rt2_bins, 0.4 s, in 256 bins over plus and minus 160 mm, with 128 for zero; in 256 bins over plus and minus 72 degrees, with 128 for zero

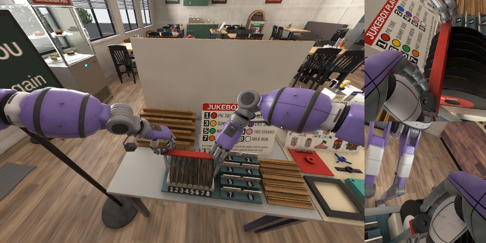R 426 -125 216, 0 1 -100, -76 65 1, 38, tips 15 20 124, 21 73 125, 4 73 125, -13 74 122. L 426 114 215, -1 0 -100, -56 83 1, 38, tips 15 -20 124, 21 -73 125, 4 -73 125, -12 -73 122. Base. Head 6 42. Camera 144 9 637, 73 8 -67, 11 -99 0

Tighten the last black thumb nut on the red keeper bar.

0 128 128 128 128 128 196 154 128 128 128 128 128 128 128 128 128 128 128 128 129 128 128 128 128 197 153 128 128 128 128 128 128 128 128 128 128 128 128 128 128 128 128 128
